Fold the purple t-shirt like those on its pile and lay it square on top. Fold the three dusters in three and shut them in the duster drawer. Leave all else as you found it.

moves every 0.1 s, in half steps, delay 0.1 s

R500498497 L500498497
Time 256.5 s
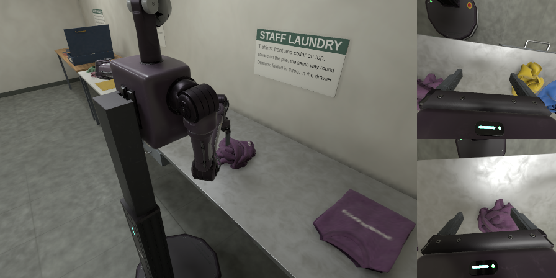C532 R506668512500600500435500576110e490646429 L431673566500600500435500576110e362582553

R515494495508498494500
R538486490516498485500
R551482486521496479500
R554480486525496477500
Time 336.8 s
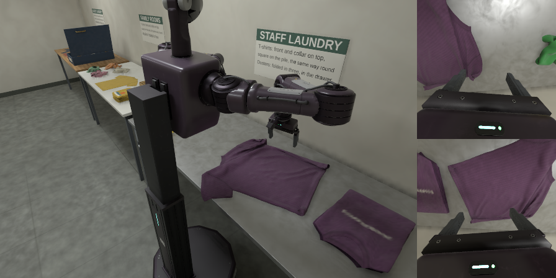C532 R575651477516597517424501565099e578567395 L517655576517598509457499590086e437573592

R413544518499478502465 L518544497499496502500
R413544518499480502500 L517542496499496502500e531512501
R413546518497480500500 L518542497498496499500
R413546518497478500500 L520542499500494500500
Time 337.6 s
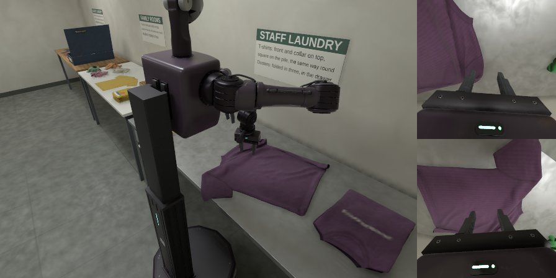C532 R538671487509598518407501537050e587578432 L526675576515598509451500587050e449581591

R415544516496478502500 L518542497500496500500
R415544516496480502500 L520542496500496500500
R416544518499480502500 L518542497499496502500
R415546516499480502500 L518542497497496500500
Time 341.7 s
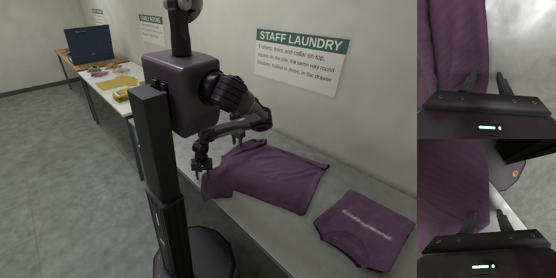C532 R482721498500600509400500497047e549620476 L537721576507600506436500577046e473606575

hold
hold
hold
R498500499 L498500499
R498502499500500500485 L498500499500500500485
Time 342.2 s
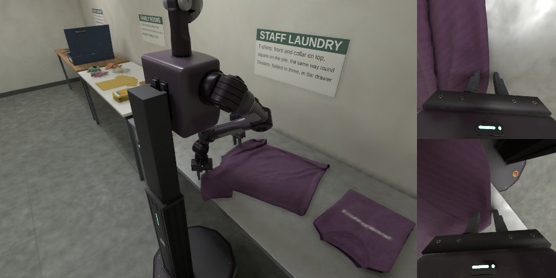C532 R482722498500600509400500497031e549620476 L537721576507600506436500577031e473606575

L500500497
hold
L500500497
R500502497
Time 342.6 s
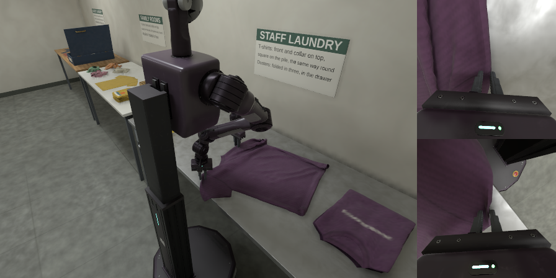C532 R482722499500600509400501497016e549620476 L537721576507600506436500577016e473606575

L498500499
R500502497 L498502499
R500504497
L500502497
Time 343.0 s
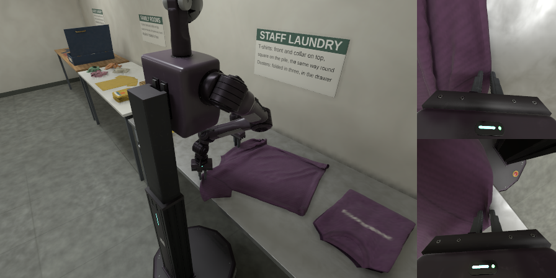C532 R482722499500600509400501497016e549620476 L537722576507600506436500577016e473606575

hold
R500502497
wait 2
R500504497
L498500499
R500502497
hold
L498502499
R500504497
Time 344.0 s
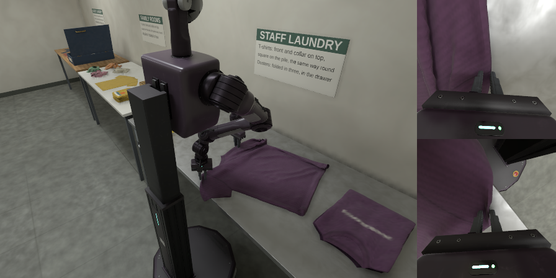C532 R482722499500600509400501497016e549620476 L537722576507600506436500577016e473606575

hold
L498500499
hold
R500502497 L498502499
L498502499502500501497
L498502499502500501492
R500504497 L498502499500500500492
L498500499500500500505
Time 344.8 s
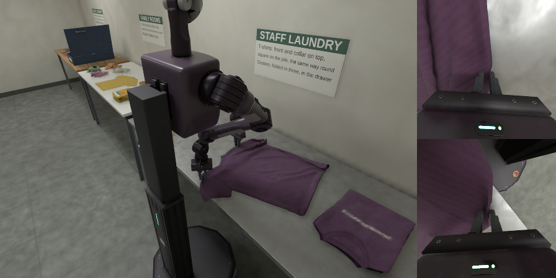C532 R482722499500600509400501497016e549620475 L538722576507600506436500577006e474607575

L497500497500500500509
hold
hold
R500502497502500501492 L498502499502500501491
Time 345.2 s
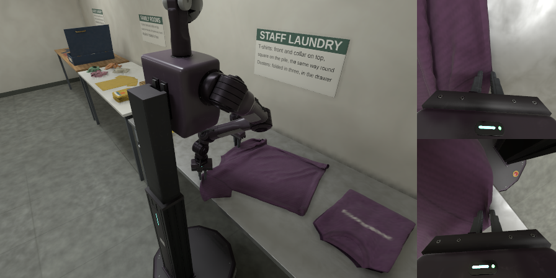C532 R482722499500600509400501497016e549620476 L537722576507600505436500577016e474607575

R500502497502502501492 L498502499502500501492
R500504497500500500492
L498502499500500500495
R500504497499500502495
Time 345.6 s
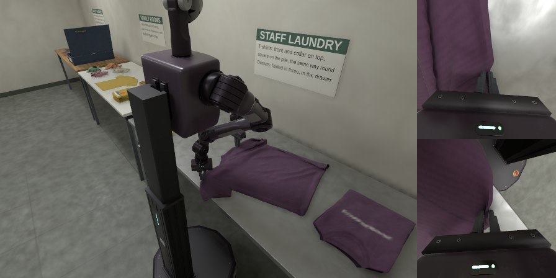C532 R482722498500600509400501497007e549620475 L538722576507600505436500577000e474607574

hold
R500502497
hold
hold
R500504497
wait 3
R500502497
hold
hold
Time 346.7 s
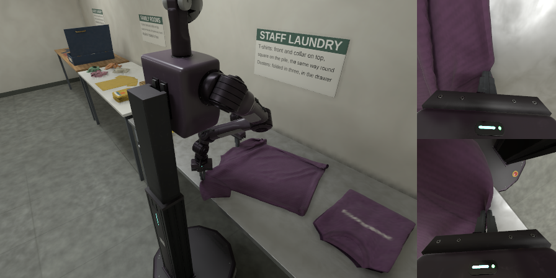C532 R482722498500600508400500497003e549620475 L538722576507600505436500577000e474607574

hold
L496500499
R501504498
L498502499
R500502497
hold
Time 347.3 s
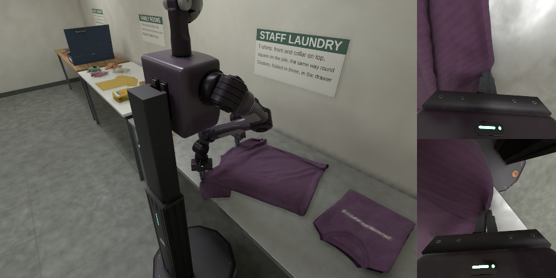C532 R482722498500600508400500497003e549620475 L538722576507600505436500577000e474607574

hold
hold
hold
L498500499
R501504498
hold
hold
R500502497
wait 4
R501504498
hold
hold
R501502498
hold
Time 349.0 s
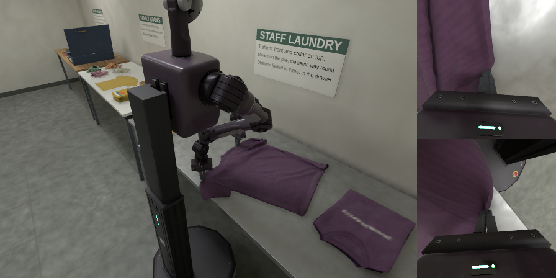C532 R482722498500600508400500497003e549620475 L538722576507600505436500577000e474607574

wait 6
R500504497
hold
hold
R501502498
hold
hold
hold
hold
hold
L498486499
L498474496501500498540
L502478491501500498540
L509488484500500500540
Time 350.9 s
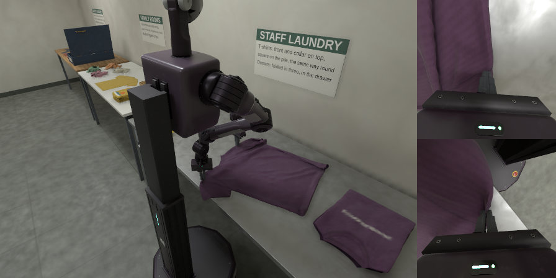C532 R482722499500600508400500497003e549620475 L537719576507600506436500577000e472605576

L513492482502500501540
L513494482502500501540
L506502487
L500508494
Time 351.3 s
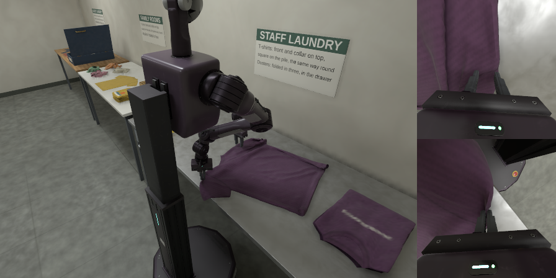C532 R482722499500600508400500497003e549620475 L540718572507600506436500577042e474605575

L497510497
L498510499
hold
hold
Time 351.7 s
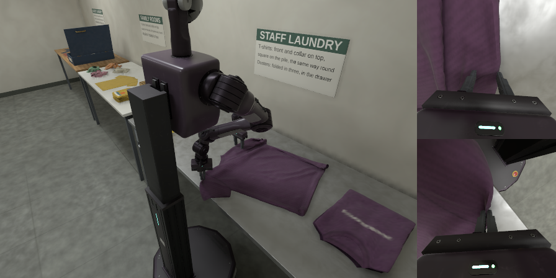C532 R482722499500600508400500497003e549620475 L540720572506600506436500577046e475606574

hold
hold
L503500490500502500500
L509500481
L506500484
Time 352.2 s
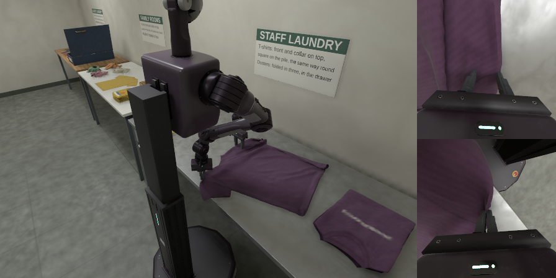C532 R482722499500600508400500497003e549620475 L540720571507600506437500577046e475607573

hold
hold
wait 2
L500500497
L500502497
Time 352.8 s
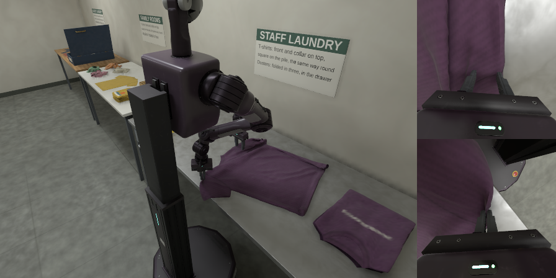C532 R482722499500600508400500497003e549620475 L541720570507600506437500577046e476607573

hold
hold
L498500499
L498502499
